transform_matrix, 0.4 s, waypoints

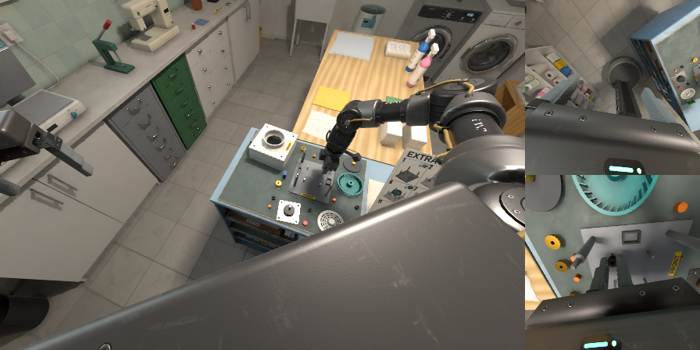R 453 -436 57, 0 0 -100, -85 53 0, 15. L 410 280 453, 0 0 -100, 0 -100 0, 110. Base. Head -20 58. Camera 115 -24 743, 50 -18 -85, -34 -94 0
right matrix: -0.525 -0.851 0.004 0.453 -0.851 0.525 -0.001 -0.436 -0.001 -0.004 -1.000 0.057; gripper: 0.015
left matrix: 1.000 0.000 0.000 0.410 0.000 -1.000 0.000 0.280 0.000 0.000 -1.000 0.453; gripper: 0.110
base: 0.000 0.000 0.000
head: -0.347 1.012

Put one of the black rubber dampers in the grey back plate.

right matrix: -0.525 -0.851 0.005 0.453 -0.851 0.525 -0.001 -0.436 -0.002 -0.004 -1.000 0.053; gripper: 0.000
left matrix: 1.000 -0.001 0.000 0.411 -0.001 -1.000 0.000 0.280 0.000 0.000 -1.000 0.453
head: -0.345 1.012
